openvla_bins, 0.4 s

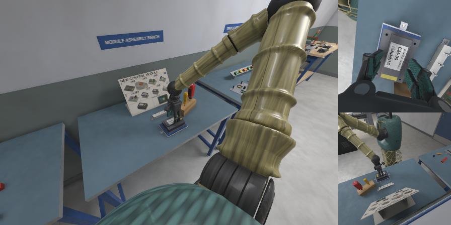R 31 35 809, 0 74 67, -55 -56 62, 66. Base. Head -43 42. Camera 1514, 0 -74 -67

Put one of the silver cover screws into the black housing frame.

81 96 136 130 97 101 58 128 128 128 128 128
